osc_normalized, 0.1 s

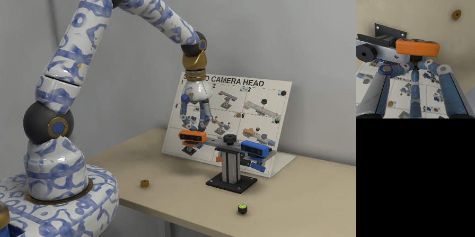R 515 -93 158, 1 0 -100, 26 97 0, 11, tips 0 -13 144, 13 6 145, -12 6 145. Base. Camera -533 -855 603, 74 60 -30, 61 -79 -7

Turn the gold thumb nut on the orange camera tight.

[0.000, 0.000, 0.000, 0.003, 0.008, -0.119, 0.88, 0.000, 0.006, -0.006, -0.004, -0.007, -0.006, 0.002, 0.001, -0.006, 0.000, 0.000, 0.000]
